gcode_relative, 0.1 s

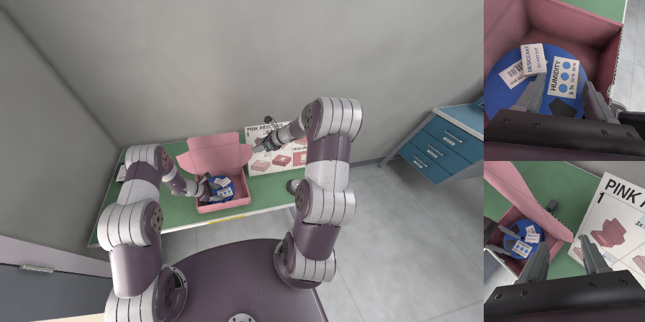R 545 -208 269, 48 48 -73, 72 -70 1, 52. L 450 12 66, 13 -69 -71, -98 -18 -1, 61. Base. Head -12 50. Camera 19 -17 820, 63 -13 -77, -21 -98 0

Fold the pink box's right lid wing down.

T2 G91 G1 X0.2 Y0.4 Z3.0
